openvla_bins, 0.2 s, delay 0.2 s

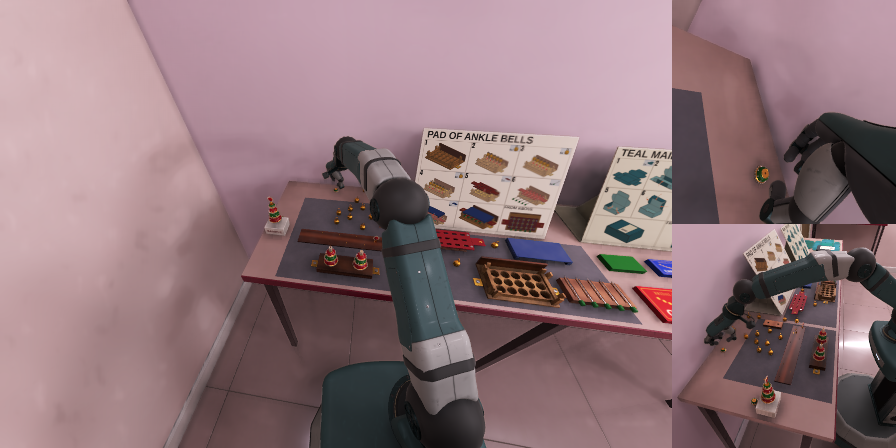R 4 -163 912, 17 63 76, -45 -63 63, 17, tips 17 25 106, 17 69 108, 6 43 74. Base. Camera 579, 0 -70 -72

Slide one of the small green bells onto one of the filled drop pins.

128 130 129 128 128 128 45 128 128 128 128 128 128 128 128 128 128 128 128
